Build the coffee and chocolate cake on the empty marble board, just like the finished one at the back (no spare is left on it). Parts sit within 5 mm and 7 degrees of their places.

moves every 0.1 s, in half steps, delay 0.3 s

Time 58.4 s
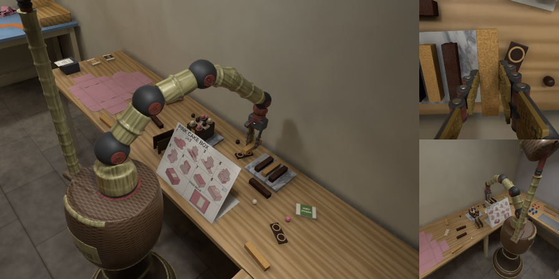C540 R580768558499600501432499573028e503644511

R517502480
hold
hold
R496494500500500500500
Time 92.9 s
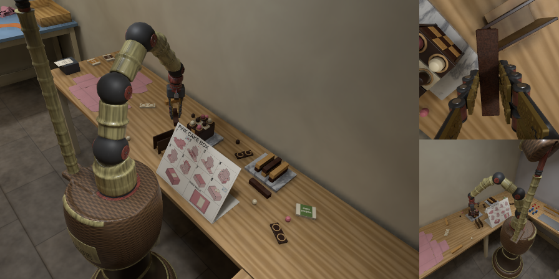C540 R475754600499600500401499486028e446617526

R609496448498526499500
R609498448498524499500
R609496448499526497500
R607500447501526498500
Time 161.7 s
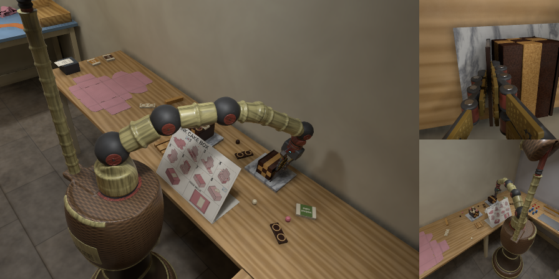C540 R611776525488598513433482572005e525668490

hold
R497492498
R498478496
R504462493
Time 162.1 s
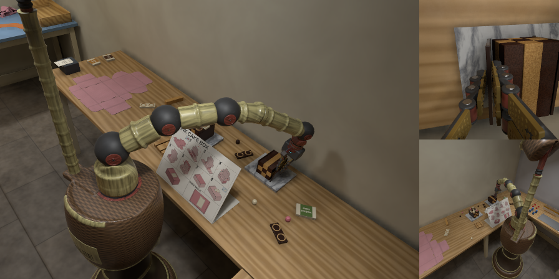C540 R612776525488598513434482572012e525669490

R523464491
R540484490
R540510490
R531524496
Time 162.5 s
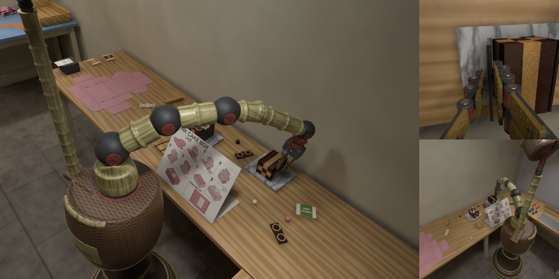C540 R612772524488598513433482572013e525667490

R507524504
R488518511
R477506514
R477500514
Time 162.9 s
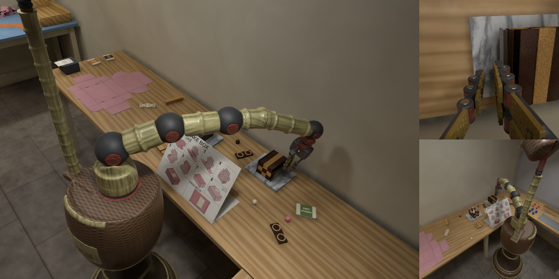C540 R620772523487598513433482572013e529680489

R483496513
R485496512
R487498509
R490496505
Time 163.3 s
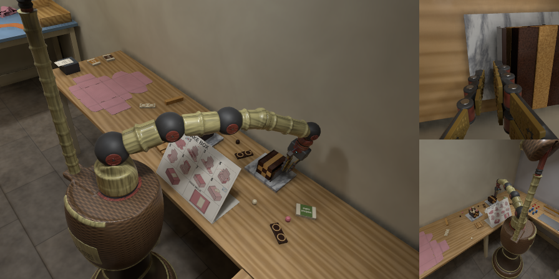C540 R618776525488598513433482572013e528679490

R492494502
R493494500
hold
R497498498
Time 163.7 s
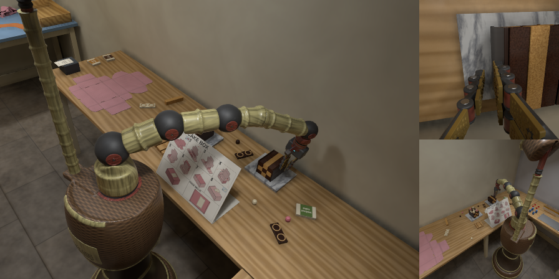C540 R617776528488598513434482572013e528677491

R498496496
R499496494
R500494493
R500496493
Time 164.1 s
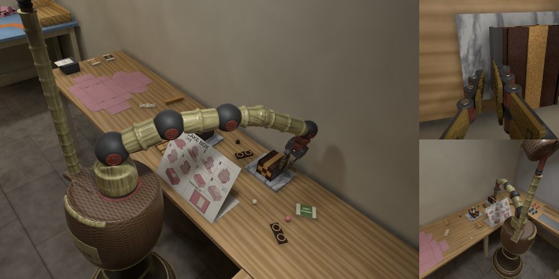C540 R617776528488598513433482572013e528677491

R500496493
R502494494
R503492492
R504490490
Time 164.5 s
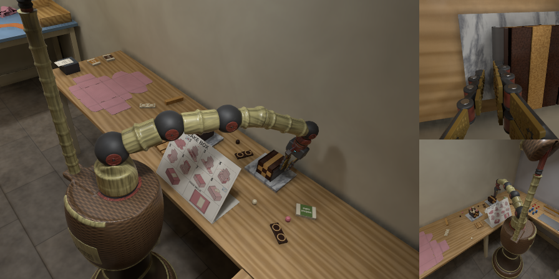C540 R617776527488598513433482572013e528678491

R501492491
hold
hold
hold
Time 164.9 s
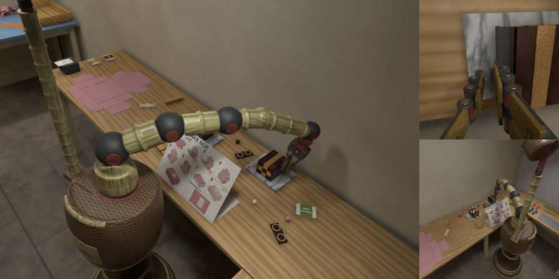C540 R619776525487598513433482572013e529679490

hold
hold
R494496498
hold
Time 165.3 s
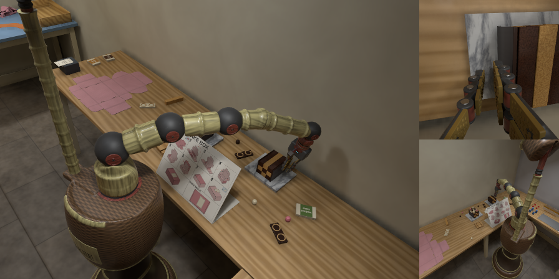C540 R619775525488598513433482572013e529680490

hold
R494494498
hold
hold
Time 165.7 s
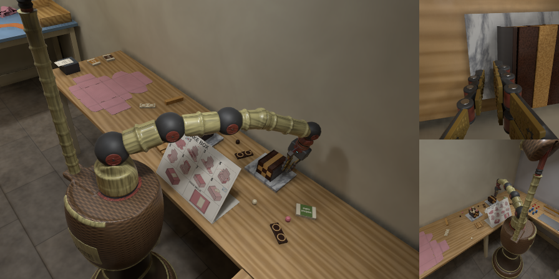C540 R619775525488598513433482572013e529679490

hold
hold
hold
R493474493500502500503
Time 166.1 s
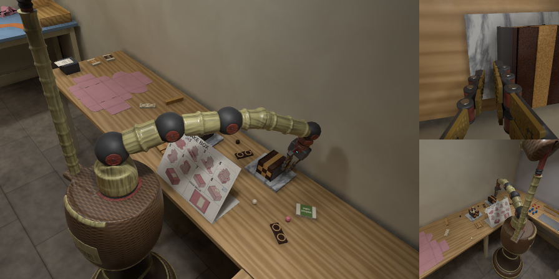C540 R619775525488598513433482572013e529679490

R488454481498504499517
R481456455497508498500
R471482427497510498531
R465504409494514498500
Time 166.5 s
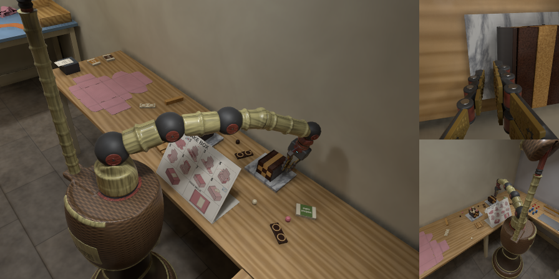C540 R619775525487598513434482573013e529678490

R467510406494516498532
R467514410494516498500
R465516409494514498530
R465514409492514497500
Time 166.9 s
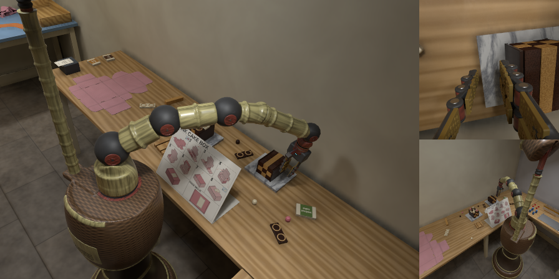C540 R615770512490599512439485578036e525663484

R465514409493516496527
R468514409495516497500
R468514409495514497524
R468514409494514498500
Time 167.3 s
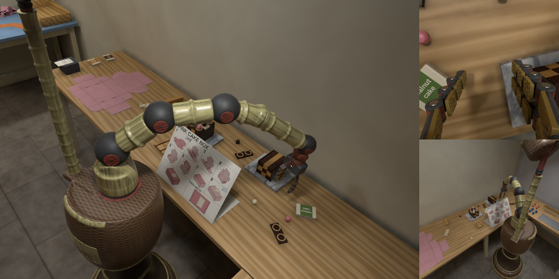C540 R608774494492599509447489584072e522655476

R465514409492516497522
R465514406493516496500
R464516404493516496507
R464518399495516497500
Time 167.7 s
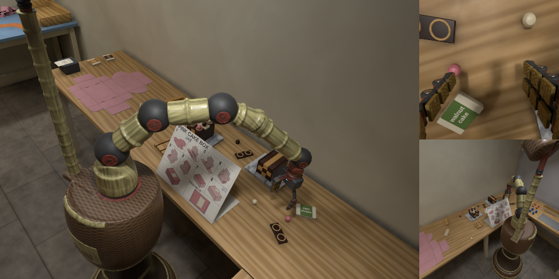C540 R603777477495600506455492589098e518649467

R467518406495516497500
R473516426495514497500
R480512449497510498500
R488506474
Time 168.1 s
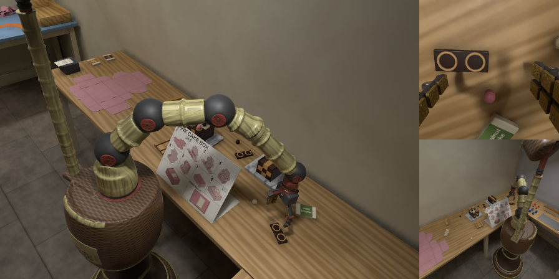C540 R596782456498600502467497594117e515646458

hold
hold
hold
hold
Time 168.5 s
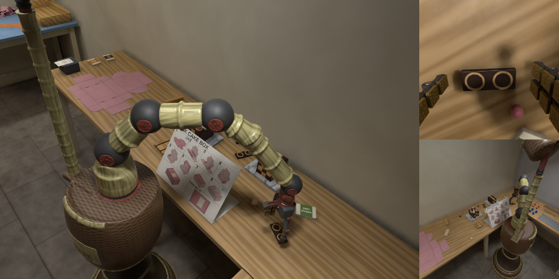C540 R592785444500600501474499597117e514645452

hold
R498496499
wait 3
R514510504
R528526508
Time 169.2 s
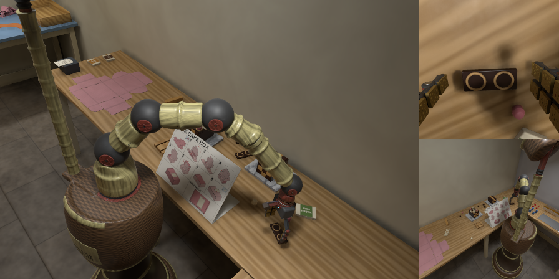C540 R592785444500600500474500597117e514646452

R534546510
R528552508
R513548506
R502532501
R496514500
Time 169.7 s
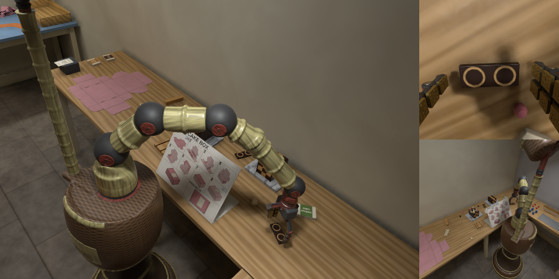C540 R597790445500600500474500597117e518652453

hold
hold
R498496499498500499481
hold
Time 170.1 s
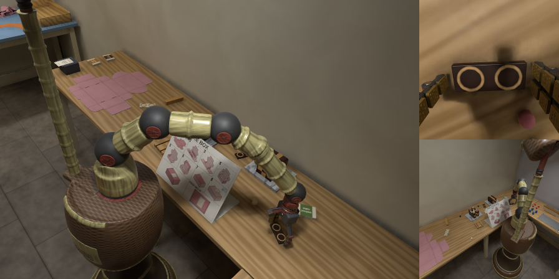C540 R599799446500600500474500597117e521659453

R497496501500500500500
hold
hold
hold
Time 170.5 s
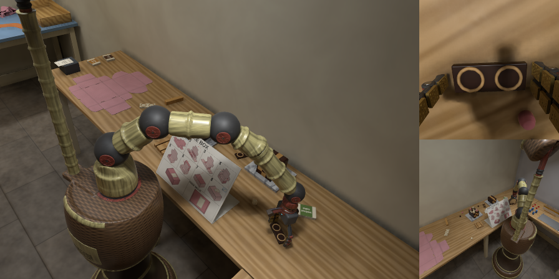C540 R599799446500600500474500597117e521659453

hold
hold
hold
R498496499500500500494
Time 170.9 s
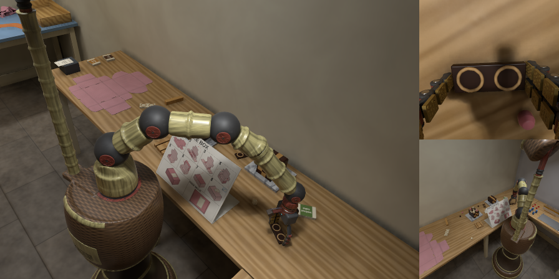C540 R599799446500600500474500597102e521659453

hold
hold
hold
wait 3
R496474502
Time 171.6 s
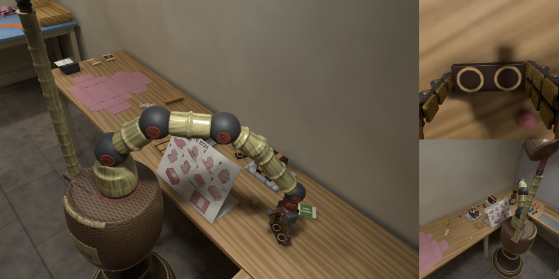C540 R599799446500600500474500597101e521659453

R496450507
R497428531500496500500
R493430560500490500500
R493440586500486500500
R494454598500484500500
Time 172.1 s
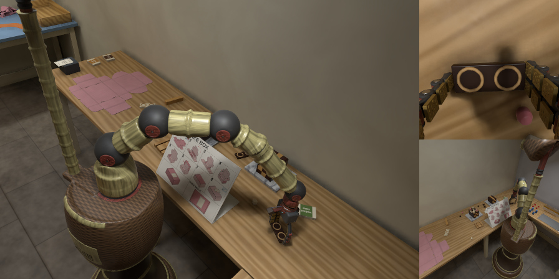C540 R599795446500600500474500597101e520655454

R492462602500484500500
R492462602502482501500
R492460602502482501500
R492460602502484501500
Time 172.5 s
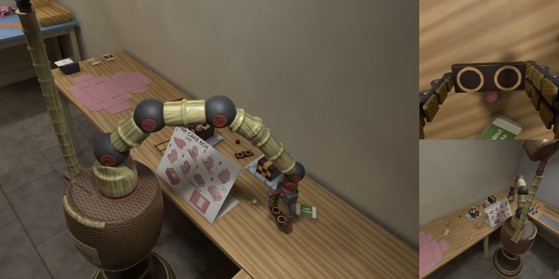C540 R598783462500600500466501594101e516647462

R492462602500484500500
R491462603500484500500
R491462603500482500500
R491462603503484499500
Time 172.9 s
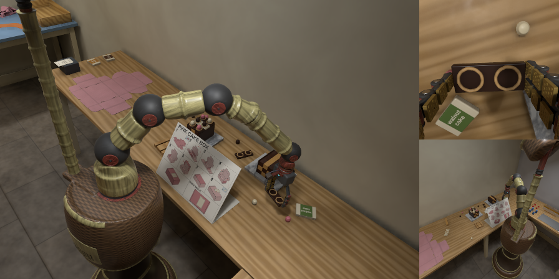C540 R597776483500600500455500589101e514643473

R494466603503484499500
R493470604502484501500
R491480603500482500500
R493488600500484500500
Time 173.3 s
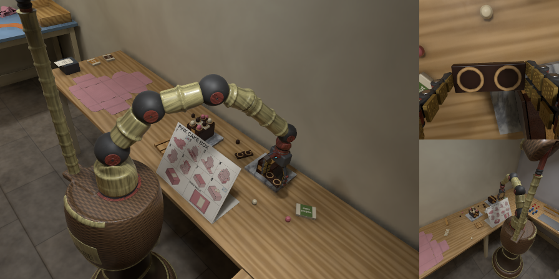C540 R596770501500600499446501584101e511641484

R499500580503488499500
R504510557503492499500
R506514528
R504506512
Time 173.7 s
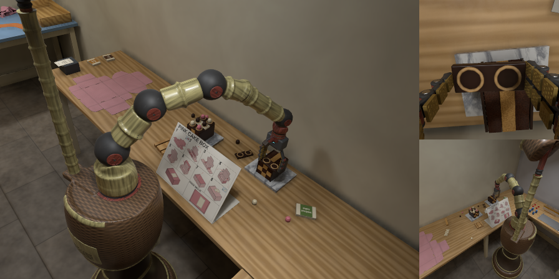C540 R595766525500600499435501576101e510643494

hold
hold
R496496500
hold
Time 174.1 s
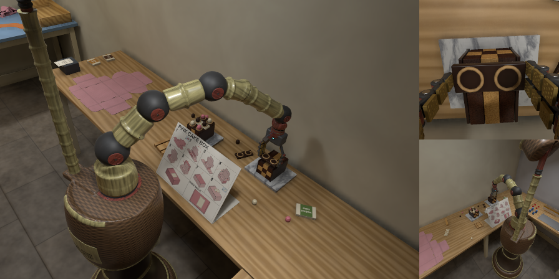C540 R597768533500600500433500574101e511647498

hold
hold
R496508500
R496518500
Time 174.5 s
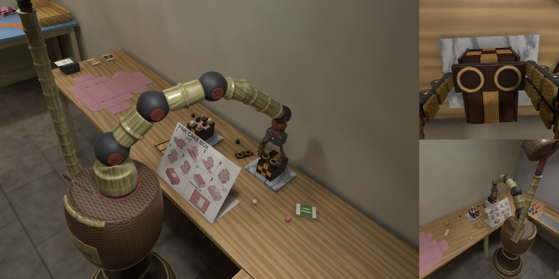C540 R597768533500600500433500574101e511647498

R496524500
R497516501500500500510
R497508501500500500508
hold
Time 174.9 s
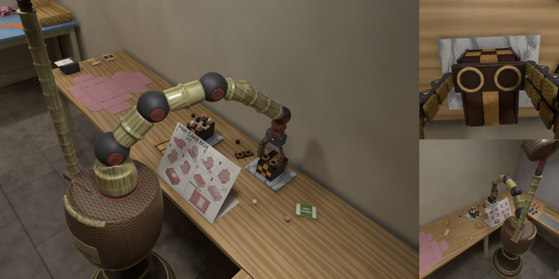C540 R597770533500600500433500574101e512648499

R497496498
hold
hold
hold
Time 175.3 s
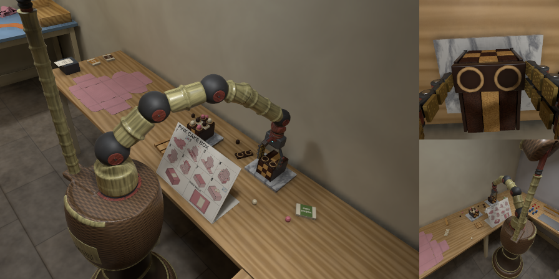C540 R597774534500600500433500574101e512650499

hold
R496474500
R496454500
R497442501
